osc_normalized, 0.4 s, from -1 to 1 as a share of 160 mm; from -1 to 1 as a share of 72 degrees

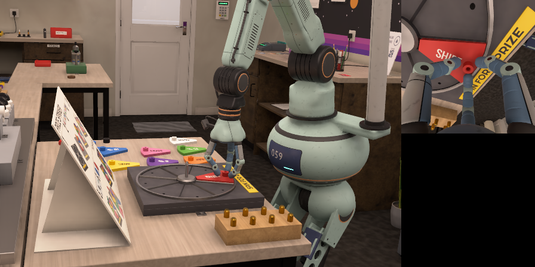R 369 86 54, 0 0 -100, -93 37 0, 28, tips 0 -22 146, 19 11 146, -19 11 146. Base. Camera 1178 1100 500, -56 -79 -26, -82 57 5

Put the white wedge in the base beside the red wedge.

[-0.046, -0.188, 0.206, 0.000, 0.000, -0.080, 0.60, 0.000, 0.000, 0.000, 0.000, 0.000, 0.000, 0.000, 0.000, 0.000, 0.000, 0.000, 0.000]
